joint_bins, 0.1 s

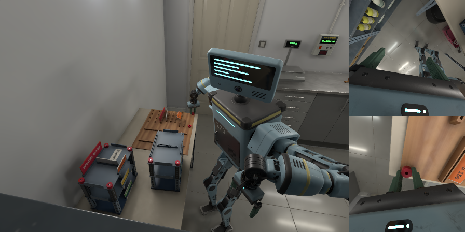R joints 85 134 -122 108 -91 43 -112, -16 -641 26, 0 -1 -100, 99 -12 0, 26. L joints 23 109 4 131 113 -88 40, 286 392 317, 0 0 -100, 0 -100 0, 110. Torso joints 496. Base. Camera 694 672 1032, -30 -76 -58, -93 37 0

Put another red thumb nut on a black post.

127 129 130 129 129 129 128 0 128 128 128 128 128 128 128 255 128 128 128 128
